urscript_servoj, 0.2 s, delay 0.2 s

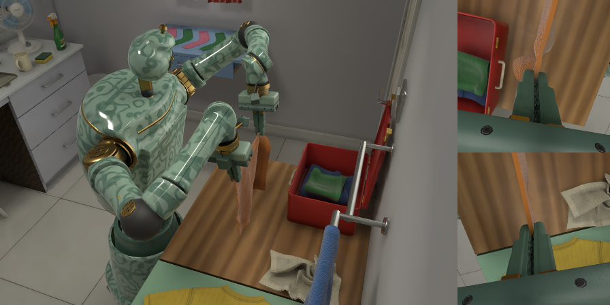R joints 116 44 -69 113 -118 127 -60, 459 -158 290, 11 17 -98, 99 -3 10, 3. L joints 139 26 -96 102 -91 99 -48, 468 47 306, 11 -17 -98, -99 3 -11, 3. Torso joints 213. Base. Camera 752 -948 1026, -29 74 -61, 94 34 -4
servoj([2.0303, 0.7678, -1.2030, 1.9694, -2.0531, 2.2249, -1.0522]) # right
rq_move(248) # right
servoj([2.4344, 0.4542, -1.6772, 1.7735, -1.5808, 1.7251, -0.8351]) # left
rq_move(249) # left
set_torso([0.213])
set_base([0.000, 0.000, 0.0000])

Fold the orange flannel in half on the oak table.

servoj([1.9916, 0.7896, -1.1721, 1.9813, -2.0431, 2.1821, -1.0433]) # right
rq_move(254) # right
servoj([2.5090, 0.3154, -1.7722, 1.6868, -1.6245, 1.8555, -0.9102]) # left
rq_move(254) # left
